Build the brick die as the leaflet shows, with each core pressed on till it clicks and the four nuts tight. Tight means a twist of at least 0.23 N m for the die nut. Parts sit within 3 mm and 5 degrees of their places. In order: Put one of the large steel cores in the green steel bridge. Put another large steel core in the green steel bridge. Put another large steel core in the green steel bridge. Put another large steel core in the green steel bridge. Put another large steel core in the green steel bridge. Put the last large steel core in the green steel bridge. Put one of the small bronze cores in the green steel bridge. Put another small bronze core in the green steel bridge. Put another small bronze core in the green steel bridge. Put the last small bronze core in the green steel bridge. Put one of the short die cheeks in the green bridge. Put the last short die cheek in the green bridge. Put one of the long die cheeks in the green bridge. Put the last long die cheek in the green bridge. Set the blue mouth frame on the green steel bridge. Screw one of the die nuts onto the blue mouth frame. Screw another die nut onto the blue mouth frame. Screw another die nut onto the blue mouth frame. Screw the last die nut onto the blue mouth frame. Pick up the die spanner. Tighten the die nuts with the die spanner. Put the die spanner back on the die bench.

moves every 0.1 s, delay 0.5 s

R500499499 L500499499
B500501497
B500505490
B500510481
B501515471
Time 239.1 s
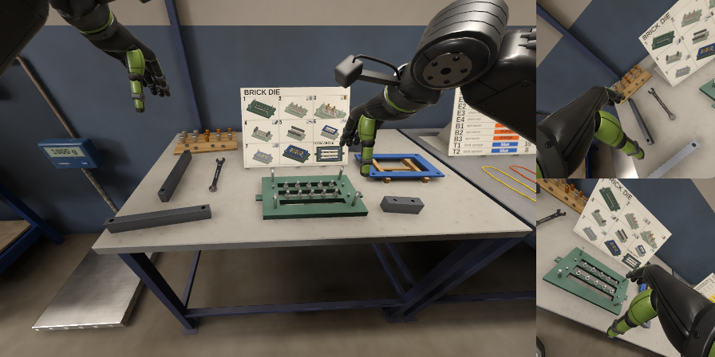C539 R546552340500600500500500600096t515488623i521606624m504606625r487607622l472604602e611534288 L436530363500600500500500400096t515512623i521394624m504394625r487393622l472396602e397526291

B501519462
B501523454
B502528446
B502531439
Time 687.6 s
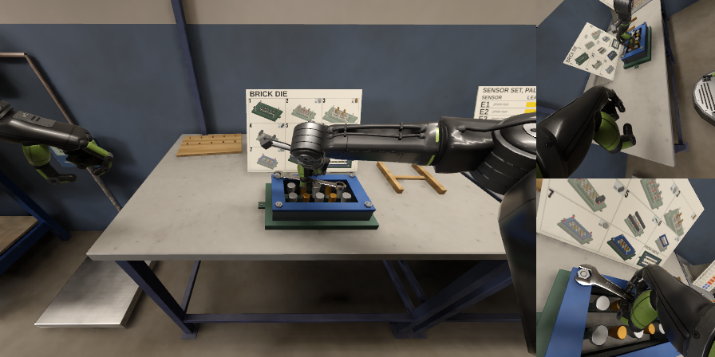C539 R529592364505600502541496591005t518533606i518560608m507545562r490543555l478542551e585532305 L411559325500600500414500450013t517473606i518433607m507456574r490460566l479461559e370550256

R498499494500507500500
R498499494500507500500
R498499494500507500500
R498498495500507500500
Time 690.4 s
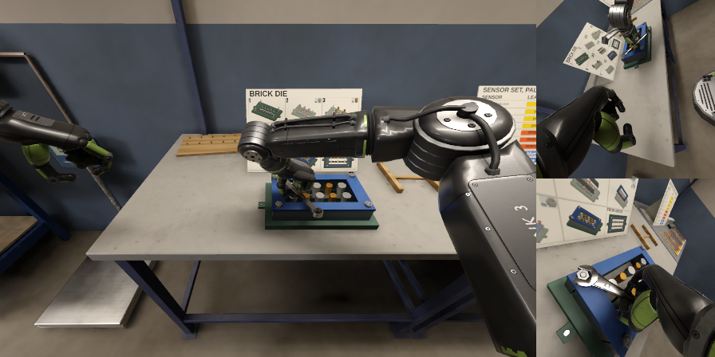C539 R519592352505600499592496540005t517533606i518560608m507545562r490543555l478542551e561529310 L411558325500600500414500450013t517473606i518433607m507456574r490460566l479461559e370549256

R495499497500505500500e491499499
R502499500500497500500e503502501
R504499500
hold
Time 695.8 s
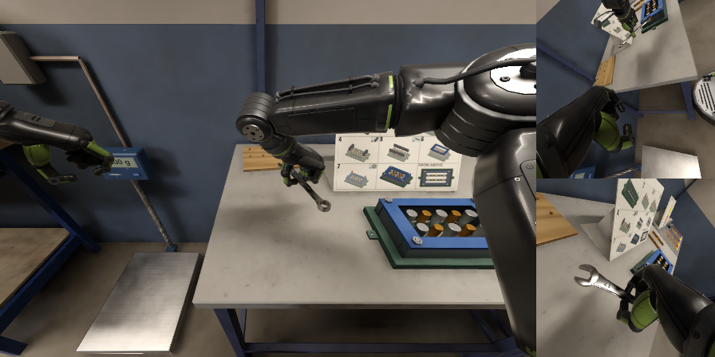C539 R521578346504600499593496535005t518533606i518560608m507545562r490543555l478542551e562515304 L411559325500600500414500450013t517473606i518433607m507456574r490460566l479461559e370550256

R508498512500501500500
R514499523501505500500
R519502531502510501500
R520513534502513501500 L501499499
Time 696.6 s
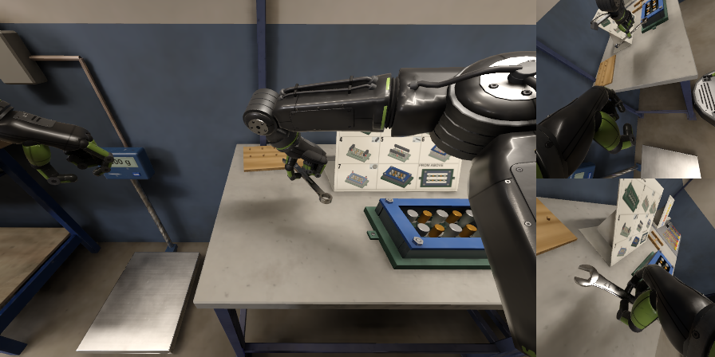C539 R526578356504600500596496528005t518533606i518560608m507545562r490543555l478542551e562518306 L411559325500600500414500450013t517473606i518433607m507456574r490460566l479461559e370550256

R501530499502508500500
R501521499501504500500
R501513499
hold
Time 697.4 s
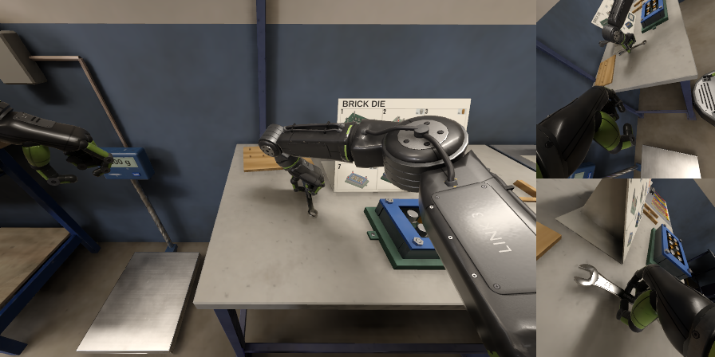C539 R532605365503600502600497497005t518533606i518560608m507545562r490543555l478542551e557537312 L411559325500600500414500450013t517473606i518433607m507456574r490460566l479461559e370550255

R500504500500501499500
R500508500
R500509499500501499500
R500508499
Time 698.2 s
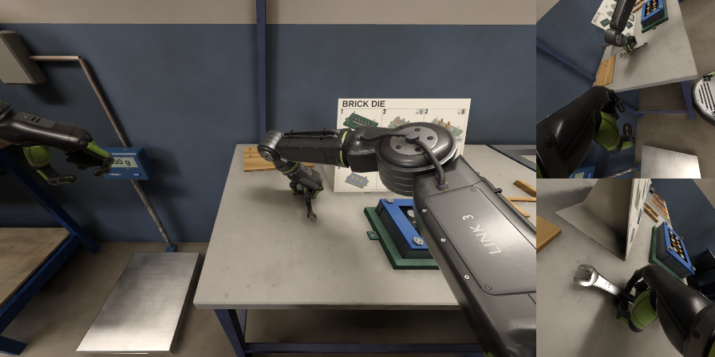C539 R532608365504600502600496496005t518533606i519560608m507545562r490543555l478542551e555539313 L411559325500600500414500450013t517473606i518433607m507456574r490460566l479461559e370550255

hold
hold
Rt500504498i500495498
Rt500499500i500499500
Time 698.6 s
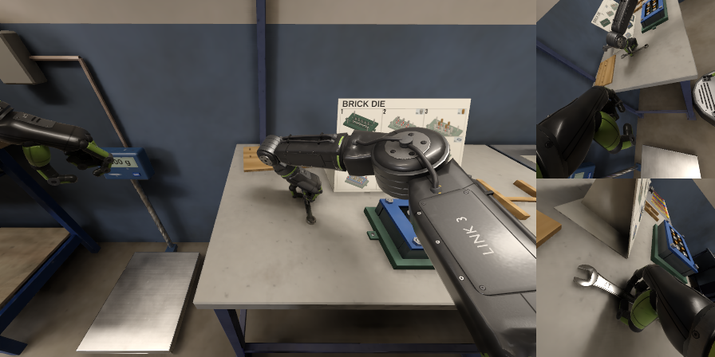C539 R531610365505600502600495496005t518533606i519560608m507545562r490543555l478542551e555541313 L411559325500600500414500450013t517473606i518433607m507456574r490460566l479461559e370550256

Rt500498500i500502500
Rt500495501i500504500
R501501499t499490500i499511500m500499503r500499502l500499501
Rt498486501i498516499m500499506r500498506l501497503
Rt497486501i497515499r500499505l500499504
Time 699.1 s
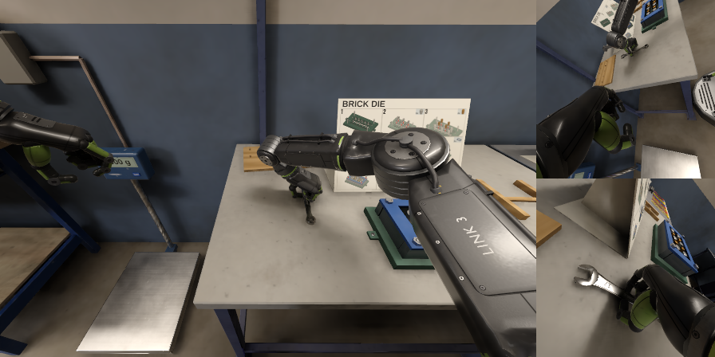C539 R532610365505600502600496496005t518532606i518560608m507545562r490543555l478542551e555541314 L411559325500600500414500450013t517473606i518433607m507456574r490460566l479461559e370550256

Rt498488500m500500506r500499503l500499503
Rt499491500i499500500m500500506r500500502l501499506
Rt501493499i501496500m500499505r500500502
Rr500500502
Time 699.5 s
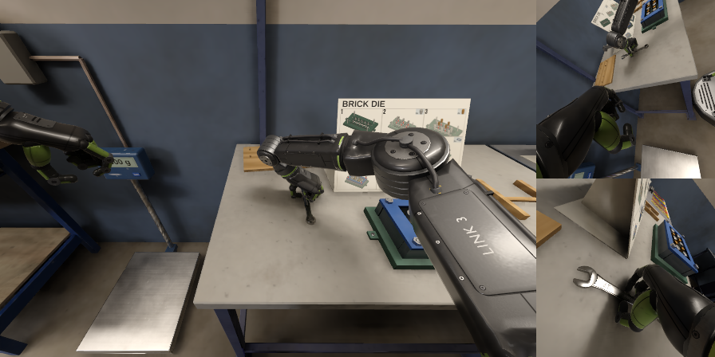C539 R532610365505600502600496496019t517524605i518571608m507544565r490541558l478540552e555541314 L411559325500600500414500450013t517473606i518433607m507456574r490460566l479461559e370550256

Rt502496499r500500502
Rt502497499r500500502
Rt503497499r500500502
Rt503498498
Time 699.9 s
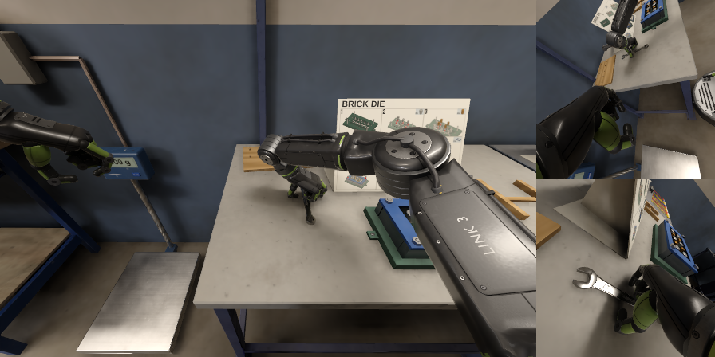C539 R532610366504600503600496496030t515516607i516577607m507544573r490541562l479539558e555540314 L411559325500600500414500450013t517473606i518433607m507456574r490460566l479461559e370550256

Rr500500501
Rt503499498
hold
R501501499
R502499499
R502495499t501498499
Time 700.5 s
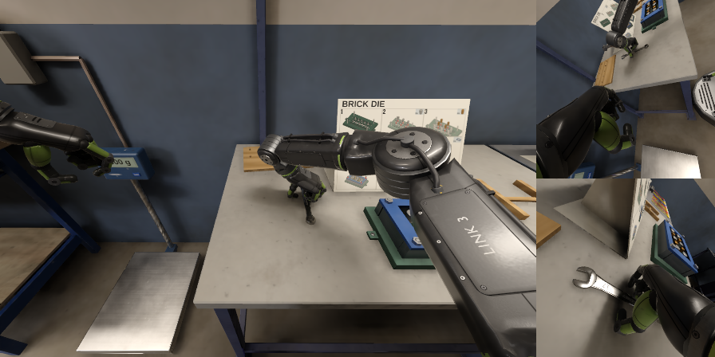C539 R532610366504600502600496496028t516516607i517575607m507543574r490541565l479539559e555540314 L411559325500600500414500450013t517473606i518433607m507456574r490460566l479461559e370550256

R501491499
R500484499t499501499
R501479499500499500500t499502500
R501472499500492500500e505479494
R501467499500480500500t499501500e513471491
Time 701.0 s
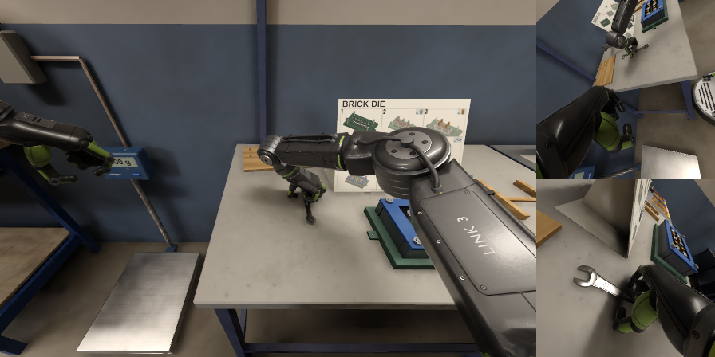C539 R532610365504600502600496496027t519517606i517575607m507543574r490541565l479539559e555540313 L411559325500600500414500450013t517473606i518433607m507456574r490460566l479461559e370550256

R502463498500471500500t499501500e521467488
R503462498499468500500t499500500
R505462496499468500500
R509462493499467500500
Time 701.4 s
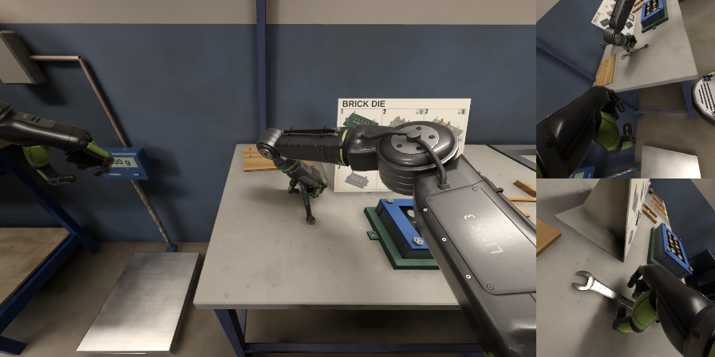C539 R532603365504600502600496498026t518519606i517575607m507543574r490541565l479539559e557534312 L411559325500600500414500450013t517473606i518433607m507456574r490460566l479461559e370550255

R515466489499468500500
R521471486500468500500e549485473
R527477482500467500500e554491469
R530483479499467500500e557501466
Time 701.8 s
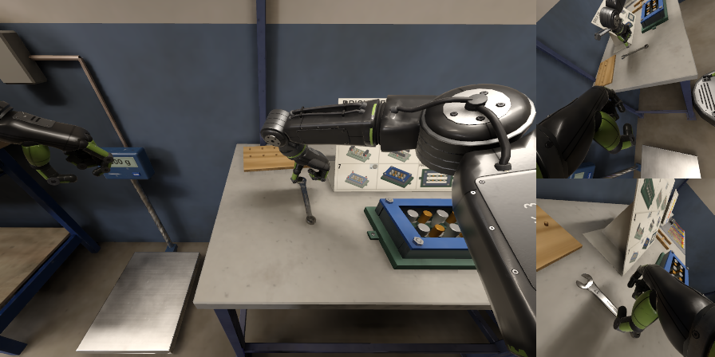C539 R532587365503600503591496540025t517519606i517575607m507543574r490541565l479539559e568521306 L411559325500600500414500450013t517473606i518433607m507456574r490460566l479461559e370550256

R531487479499467500500e557511464
R532490479499468500500e554518463
R532491478499468500500e549523461
R532492478499467500500e543527461
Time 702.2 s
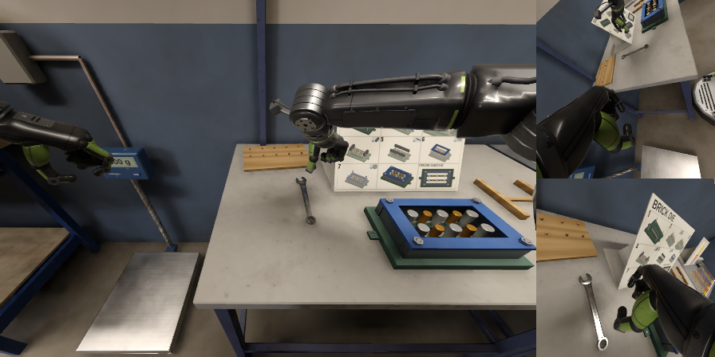C539 R539573360502600504561496579025t517519606i517575607m507543574r490541565l479539559e590514294 L411559325500600500414500450013t517473606i518433607m507456574r490460566l479461559e370550256

R532492478499467500500e536528462
R532491478499467500500
R532491478499467500500
R532491478499467499500
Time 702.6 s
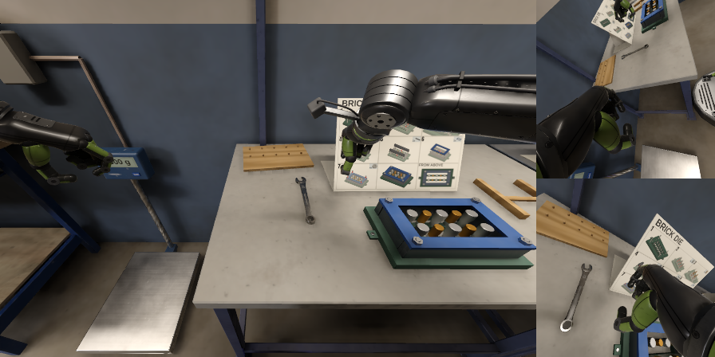C539 R552568351501600503516497599025t517519606i517575607m507543574r490541565l479539559e614521278 L410559325500600500414500450013t517473606i518433607m507456574r490460566l479461559e370550256

R532492478499466499500
R532492479499466499500
R530492480499469499500
R527492482499474499500
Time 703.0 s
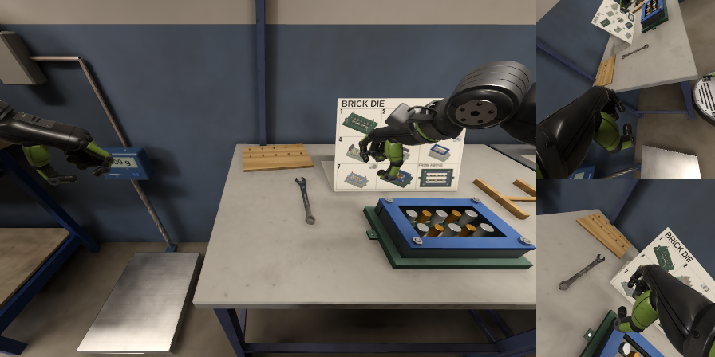C539 R566564342500600502467498594025t517519606i517575607m507543574r490541565l479539559e627534263 L410559325500600500414500450013t517473606i518433607m507456574r490460566l479461559e369550256

R523494485499482499500
R518496487498492499500
R512497491
R505497496
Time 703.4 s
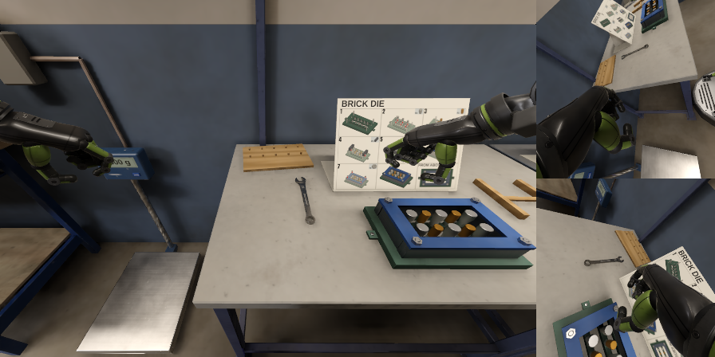C538 R580561333500600501426499567025t517519606i517575607m507543574r490541565l479539559e631541256 L410559325500600500414500450013t517473606i518433607m507456574r490460566l479461559e369550256

R501499499500500500500
hold
hold
hold
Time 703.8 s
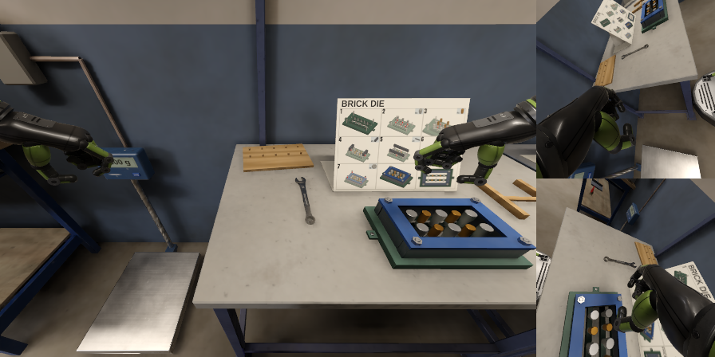C539 R589559327500600500413500549025t517519606i517575607m507543574r490541565l479539559e632542254 L410559325500600500414500450013t517473606i518433607m507456574r490460566l479461559e369550256

R499499500
hold
hold
hold
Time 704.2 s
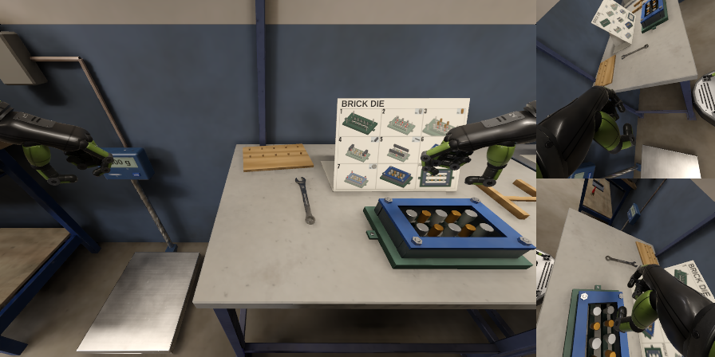C539 R590559326500600499413500549025t517519606i517575607m507543574r490541565l479539559e632543253 L410559325500600500414500450013t517473606i518433607m507456574r490460566l479461559e369550256

hold
hold
hold
hold
hold
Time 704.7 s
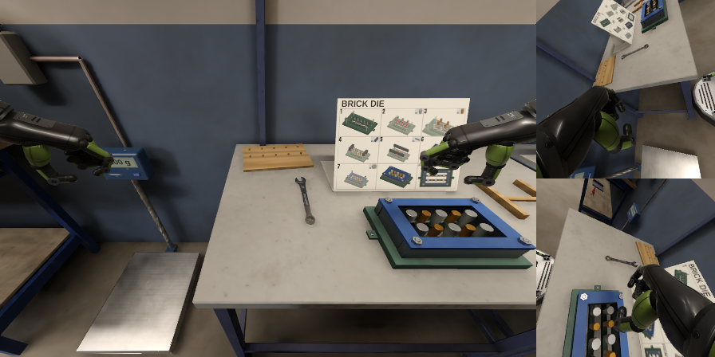C539 R590559326500600499413500549025t517519606i517575607m507543574r490541565l479539559e632542254 L410559325500600500414500450013t517473606i518433607m507456574r490460566l479461559e369550256

hold
hold
hold
hold
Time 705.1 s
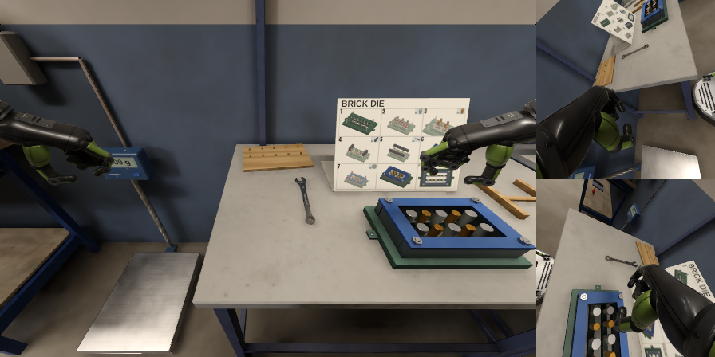C539 R590559326500600499413501549025t517519606i517575607m507543574r490541565l479539559e632542254 L410559325500600500414500450013t517473606i518433607m507456574r490460566l479461559e369550256

hold
